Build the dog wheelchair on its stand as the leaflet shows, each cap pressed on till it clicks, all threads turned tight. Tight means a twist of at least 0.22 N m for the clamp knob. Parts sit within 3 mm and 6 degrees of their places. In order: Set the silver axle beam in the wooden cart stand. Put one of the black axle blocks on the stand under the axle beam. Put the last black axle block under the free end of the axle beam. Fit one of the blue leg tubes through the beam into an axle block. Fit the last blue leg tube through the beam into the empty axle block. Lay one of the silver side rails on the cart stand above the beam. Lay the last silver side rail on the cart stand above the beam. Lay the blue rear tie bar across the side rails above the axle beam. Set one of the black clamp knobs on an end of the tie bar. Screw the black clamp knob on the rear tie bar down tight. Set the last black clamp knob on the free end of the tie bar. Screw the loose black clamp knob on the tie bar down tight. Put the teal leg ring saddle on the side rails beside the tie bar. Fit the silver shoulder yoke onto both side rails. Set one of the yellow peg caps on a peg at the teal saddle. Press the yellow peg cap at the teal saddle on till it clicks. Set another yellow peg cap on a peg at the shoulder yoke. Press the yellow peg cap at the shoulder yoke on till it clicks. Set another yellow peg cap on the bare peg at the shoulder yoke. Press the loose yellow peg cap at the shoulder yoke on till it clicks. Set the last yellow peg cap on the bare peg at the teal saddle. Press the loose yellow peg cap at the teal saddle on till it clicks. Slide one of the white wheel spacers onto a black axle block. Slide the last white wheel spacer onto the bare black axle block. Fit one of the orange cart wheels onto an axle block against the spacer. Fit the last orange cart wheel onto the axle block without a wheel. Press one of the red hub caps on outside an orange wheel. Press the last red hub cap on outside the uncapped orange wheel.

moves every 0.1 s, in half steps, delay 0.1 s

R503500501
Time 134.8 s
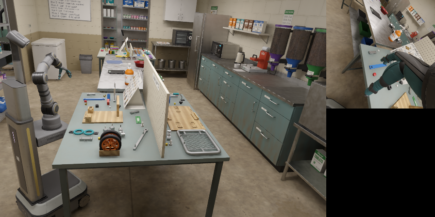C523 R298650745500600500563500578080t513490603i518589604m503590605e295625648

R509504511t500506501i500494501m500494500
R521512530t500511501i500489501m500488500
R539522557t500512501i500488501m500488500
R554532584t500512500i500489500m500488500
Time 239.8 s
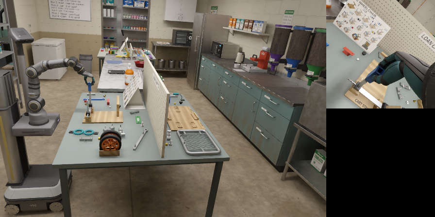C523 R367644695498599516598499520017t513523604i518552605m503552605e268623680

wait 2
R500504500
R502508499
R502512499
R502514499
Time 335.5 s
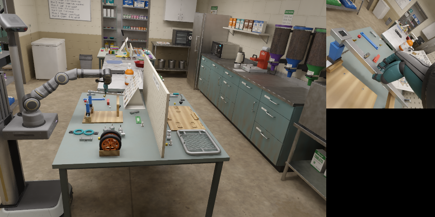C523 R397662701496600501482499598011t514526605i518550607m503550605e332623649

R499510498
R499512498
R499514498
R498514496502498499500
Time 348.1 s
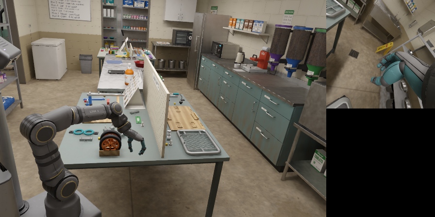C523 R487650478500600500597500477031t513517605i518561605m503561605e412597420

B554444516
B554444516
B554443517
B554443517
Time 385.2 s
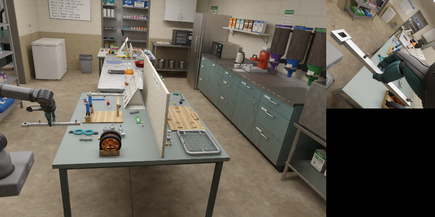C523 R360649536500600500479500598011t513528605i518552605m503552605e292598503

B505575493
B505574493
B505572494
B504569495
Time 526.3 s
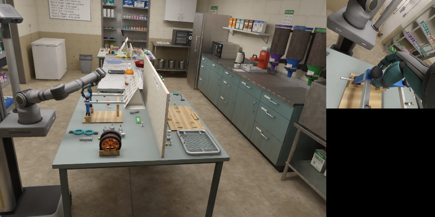C523 R373655654500600500404500527039t512513604i517565605m503565605e350627591

hold
Rt501504500i500497500m500497500
Rt501505500i500496500m500496500
Rt500505500i500495500
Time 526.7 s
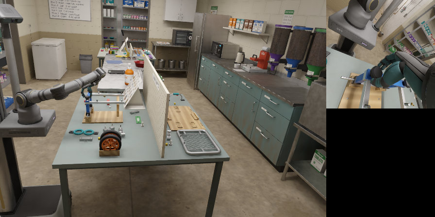C523 R373655654500600500404500527036t512515604i517563605m503564605e350627591

R499500498t500499500i500496500m500496500
R499500498i500496500m500496501
Ri500501500m500496501
Rm500495500
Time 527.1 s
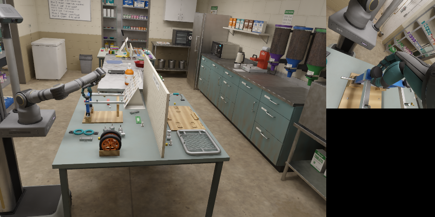C523 R373655654500600500404500527032t512515604i517559605m503559605e350627591

Rm500494500
Rt501503500i500498500m500499500
Rt501508499i500494499m500498499
Rt501512498i500492499m501497498
Rt501512498m501495498
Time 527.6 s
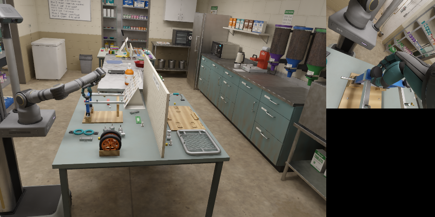C523 R373655654500600500404500527028t512517604i518559605m503557605e350627591

R499500498500514500500t501512498i500493498e494488490
R499500498500554500500e475472456
R499500498500596500500m500495498
R501500497500626500500t502513497
R501500497500638500500t502515497i499492498m500494498
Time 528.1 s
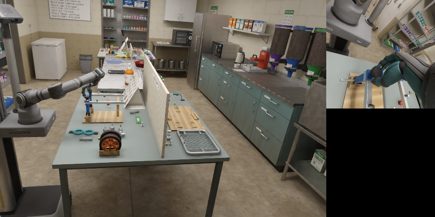C523 R373655654501600500412501548028t512517604i518558605m504556605e347624586

R501500497501642502500t503517496i499491498
R498500496503642501500t503518496i499490498m500493498e389428425
R499500498502642499500t504518496
R499500498502642499500i500489497
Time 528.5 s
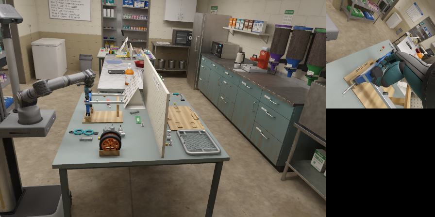C523 R373655654500600499472501596027t511517604i518558605m503557605e333614570

R497500499502642499500t504517496
R497500499502642499500e349372584
R499500498502642499500
R500502500502642499500
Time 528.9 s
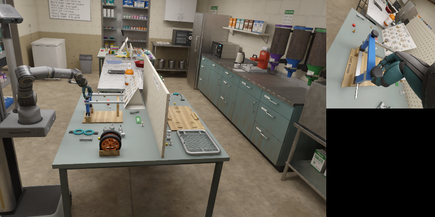C523 R373655653500600499550501587027t512518604i518558605m503557606e310595573

R500506500500640500500e419442633
R500508500501638502500e469470608
R501506502500638500500e508484592
R503504501499640498500
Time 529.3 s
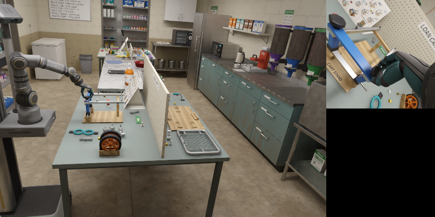C523 R373655653498600500597501526027t512518604i518558605m503557606e294583594

R501502502498642496500
R500500500498644496500e498510663
R500500500498644496500
R501500502497642497500e503548679
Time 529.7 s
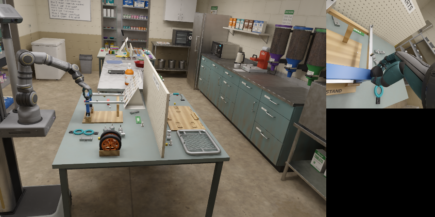C523 R373656653499600501580502441027t513517604i518558605m503556605e296583620

R501500502497642497500
R501502502499642498500
R500502500500642500500e567578604
R500502500500632500500
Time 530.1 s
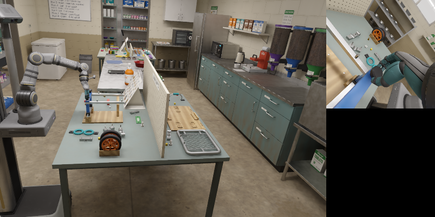C523 R373655653501600500513500401027t512517604i518558605m503556605e300594644

R503502501501592502500
hold
R502502499500518500500
hold
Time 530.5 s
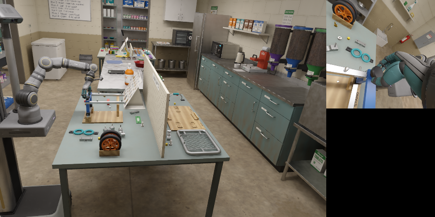C523 R373655653501600501464501407027t512517604i518558605m503557605e308600649

hold
R502500499
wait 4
R502500499501496502500t502510498i499494499m500496499
R502502499499486503500t500501500i500499500m500499500
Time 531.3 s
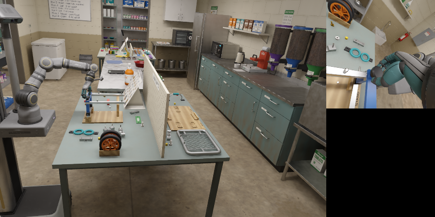C523 R373655653501600500463501407027t512517604i518558605m503557606e308600650

R502502499499448503500t500499500i500501500m500501500
R502502499499408503500t500498500i500501500m500502500e446456464
R503500501499378503500t500498500i500502500m500502500
R503500501498364501500t500497500i500502500m500503500e435428406
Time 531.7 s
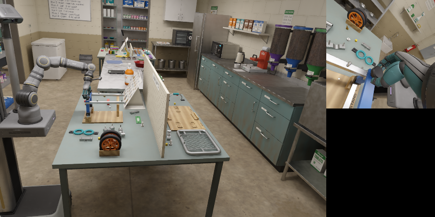C523 R373656653499600500503500400032t512515604i518561605m503559606e301595645

R503500501500360500500t500497500i500504500m500508499
R501500502500360500500t500499500m500506499
R500502500500360500500
R501504502500360500500e525470304
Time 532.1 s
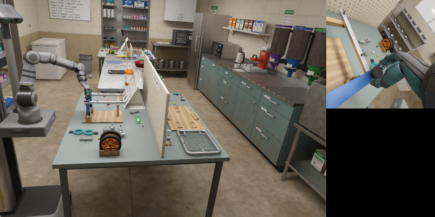C523 R373655653500600499573499432039t512513604i518564605m503565605e294584623

R501504502501360502500m501500500
R501500502501360502500e538518311
R498498501502360499500t501500500
R500498500502360499500
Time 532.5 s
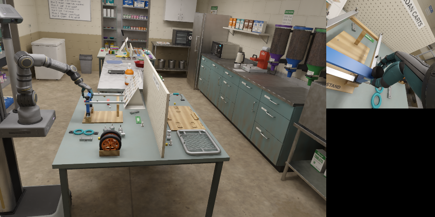C523 R373656654499600499600501495039t512513604i518565605m504565605e299583599

R500498500502360499500
R502498499500360500500
R501500497500360500500
R501502497500360500500
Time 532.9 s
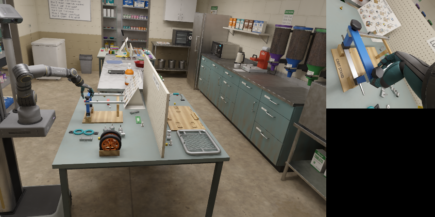C523 R373655654501600499567500575039t513513604i518565605m504565605e315602567

R501504497501360502500
R502504499501358502500e618634507
R500502500501358502500
R500502500500358500500
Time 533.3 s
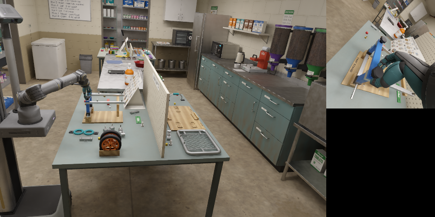C523 R373656653500600500504500600039t513513604i518565605m504565605e330620563

R500500500502358499500e590556592
R501500497502358499500
R501500497500358500500e561502615
R501498497498366501500e539466614
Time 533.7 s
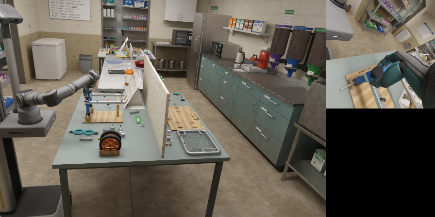C523 R373656653500600501430499572039t513513604i518565605m504565605e345632576

R500496500498404501500
R500494500500448500500
hold
R501496497
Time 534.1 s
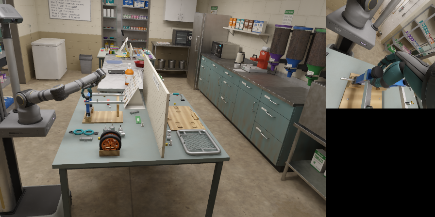C523 R373656653499600501404499528039t513513604i518565605m504565605e350628590

hold
hold
Rt500505500i500495500m500496500
hold
Rt500505500i500495500m500496500
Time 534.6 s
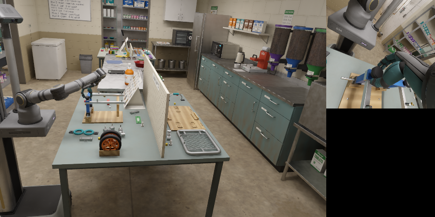C523 R373656653499600501404499527035t513515604i518562605m504563605e350628591

Rt500499500i500495500m500496500
Ri499500500m500496500
Rm500496500
Ri500501500m500496500
Rt500504500i500497500m499500500
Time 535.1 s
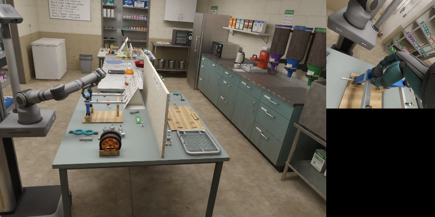C523 R373656653499600501404499527030t513516605i517559606m503558605e350628591

Rt500510499i500493499m500498499
hold
R500500500499524498500t501510498i500493498m500497499e485474480
R500498500499566498500t501512498i500492498m500496499
R499498498498606496500t501512497i500492498
R499498498499630498500t501513497i499491498
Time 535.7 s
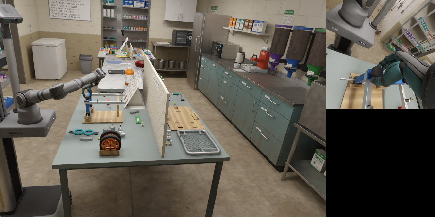C523 R373656653501600500411501546028t512517605i518558605m503557605e346623584

R499498498500638500500t502515496i499490497m500495498
R500498500501642502500t503517496i499489497
R500498500503642501500t503518496i500488497
R500496500502642499500
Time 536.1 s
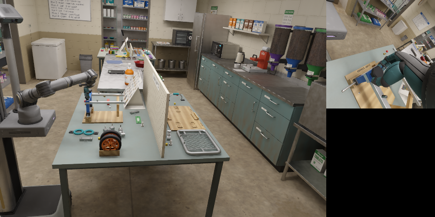C523 R373656653500600498468502595028t512517604i517558605m503557605e331613570

R499496498502642499500
R499496498502642499500
R499496498502642499500e349378601
R500498500502642499500
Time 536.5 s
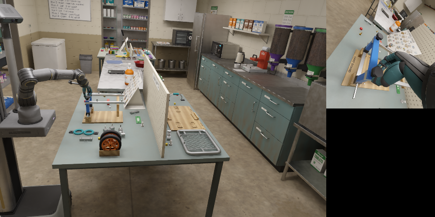C523 R373655653500600499546501589027t512518604i518559606m503558605e308593575

R500502500500640500500
R500506500500638500500e438454623
R502506499500638500500e483478596
R502502499499640498500t504516496i499486496m500493498e513488588
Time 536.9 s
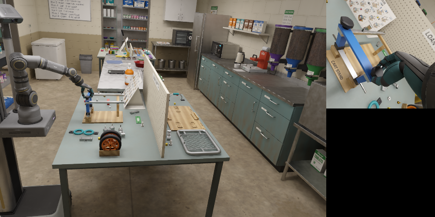C523 R373656653498600500595502530027t511519604i518559606m503559605e294583596

R502500499498642496500
R502500499497642497500
R502498499498642496500e491518672
R500496500498642496500
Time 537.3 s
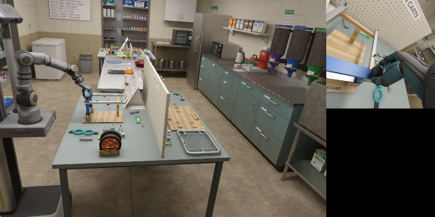C523 R373656653498600501592502462027t513518604i518558605m503557605e296582609

R500494500498642496500t503518495i499489497m501496499e500558678
R501496502499642498500
R501498502500642500500e556576624
R500498500500642500500
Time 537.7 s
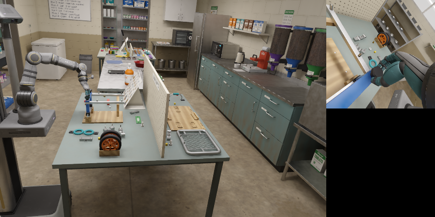C523 R373656653500600501536501407028t513517604i518558605m504557605e296589637

R500498500500620500500
R500498500498578501500
R500498500
R500498500501512502500
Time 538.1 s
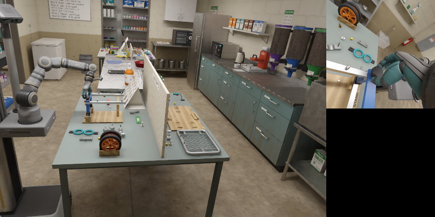C523 R373656653501600500466501406027t513518604i518558605m504557605e307601651

hold
hold
R500498500500496500500t502514497i499490497m500496499
R502498499498486501500t501505499i500496499m500498499e494492492
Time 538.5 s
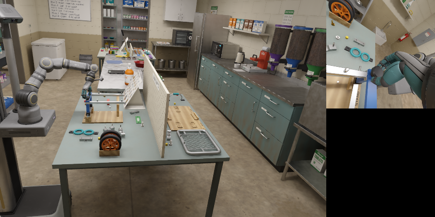C523 R373656653500600501463501407027t513518604i518558605m504557605e307601651

R502498499500450500500t500499500i500501500m500501500
R502498499500410500500m500501500
R502498499500378500500t499498500i500501500m500502500e429434434
R502498499498364501500t499498500i500501500m500502500
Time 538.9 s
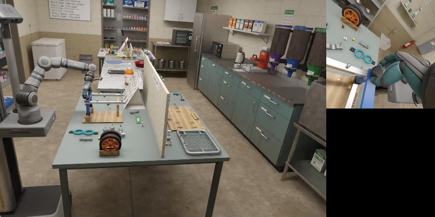C523 R373656653500600501494501400031t514516604i518561605m504559605e300595646

R500498500498360501500t500496500i500504500m500506500e452426373
R500500500500360500500t500497500
R500502500501360502500t500499500
R501504502501360502500e531472299
